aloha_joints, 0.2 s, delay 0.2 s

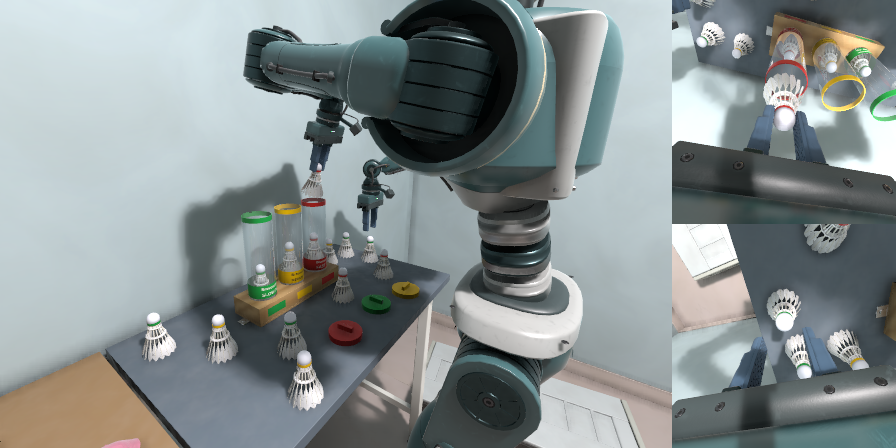R joints 65 57 -84 85 -102 73 -153, 483 -353 132, 1 1 -100, -4 100 1, 44. L joints 103 -4 -95 72 -93 84 -102, 506 -97 368, 30 1 -95, -2 100 1, 24. Torso joints 488. Base. Camera -77 565 461, 59 -76 -29, -79 -61 0
[1.800, -0.072, -1.664, 1.265, -1.621, 1.474, -1.785, 0.22, 1.140, 0.991, -1.469, 1.480, -1.783, 1.279, -2.676, 0.40, 0.488, 0.000, 0.000, 0.000]

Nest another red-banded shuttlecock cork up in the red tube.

[1.775, -0.069, -1.685, 1.282, -1.642, 1.449, -1.767, 0.19, 1.140, 0.990, -1.469, 1.480, -1.783, 1.280, -2.676, 0.40, 0.488, 0.000, 0.000, 0.000]
